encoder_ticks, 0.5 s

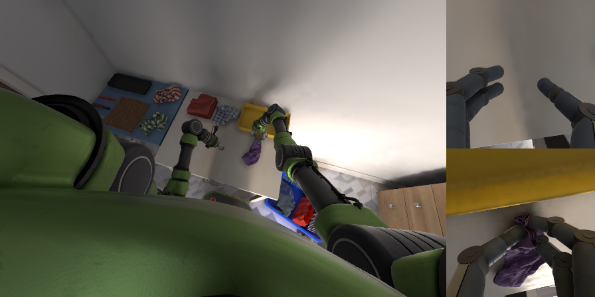R joints -12 38 34 35 -82 101, 571 -62 791, -31 -14 -94, 1 -99 14, 0, tips 0 -3 144, 12 18 144, -12 7 149. L joints 8 -13 114 45 -101 76, 414 173 872, 22 -8 -97, -19 -98 4, 40, tips 0 29 145, 12 -28 147, -12 -28 147. Torso joints 689. Base. Camera 90 19 1670, 37 12 -92, 31 -95 0
1910,2478,2431,2446,1114,3195,0,0,-3,144,12,18,144,-12,7,149,2134,1905,3345,2558,902,2908,40,0,29,145,12,-28,147,-12,-28,147,689,0,0,2048

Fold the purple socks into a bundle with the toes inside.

1935,2275,2821,2506,1051,3182,0,0,19,130,12,11,141,-12,-20,135,2134,1905,3344,2557,903,2908,40,0,29,145,12,-28,147,-12,-28,147,689,0,0,2048
